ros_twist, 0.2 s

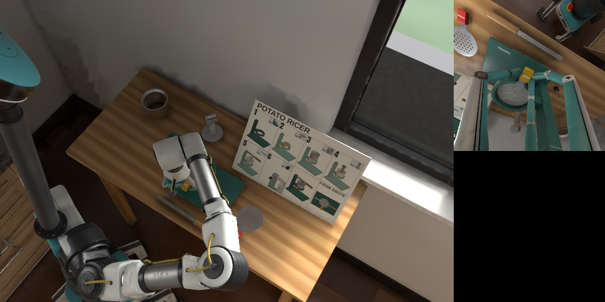R 445 -45 124, 12 7 -99, -33 94 3, 19, tips 0 -25 198, 8 9 196, -6 9 197. Base. Camera 204 -647 1500, 28 40 -88, 81 -59 -1

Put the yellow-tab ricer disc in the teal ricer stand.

twist: {linear: {x: 0.000, y: 0.000, z: 0.000}, angular: {x: 0.00, y: 0.00, z: 0.00}}
gripper: {position: 0.017}
thumb: {thumb_x: 0.000, thumb_y: 0.012, thumb_z: 0.000}
index: {index_x: 0.000, index_y: 0.000, index_z: 0.000}
middle: {middle_x: 0.000, middle_y: 0.000, middle_z: 0.000}
cmd_vel: {linear: {x: 0.000, y: 0.000}, angular: {z: 0.00}}
